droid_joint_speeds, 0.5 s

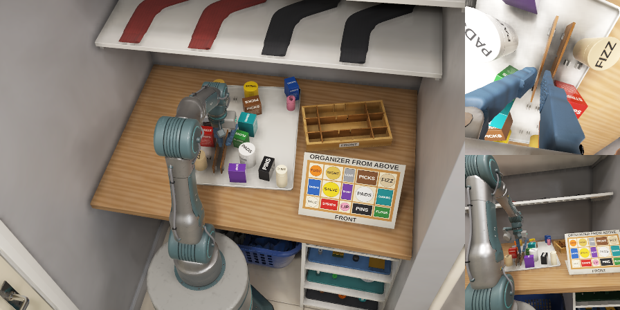R joints -5 7 117 0 56 -4, 453 39 68, 0 0 -100, -16 99 0, 12. Torso joints 12. Base. Camera -626 -467 1526, 56 25 -79, 29 -95 -9

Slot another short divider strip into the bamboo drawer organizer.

[0.00, 0.05, 0.04, 0.00, -0.09, 0.00, 0.87, 0.000, 0.000, 0.000, 0.000]
